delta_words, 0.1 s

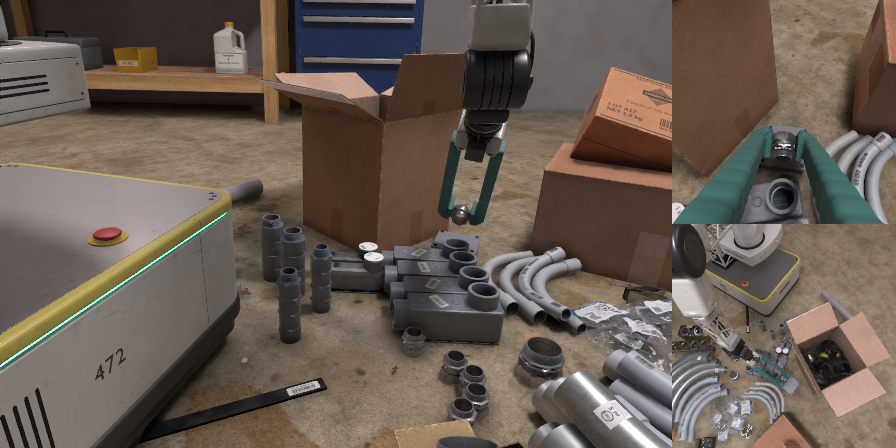R 291 391 1019, 13 76 64, 94 12 -32, 38. Camera 545, 1 39 92, 100 -2 0

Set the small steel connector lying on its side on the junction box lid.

R right 8 down 20 away 24 tipnear 2 ccw 8 tipright 3 close 38
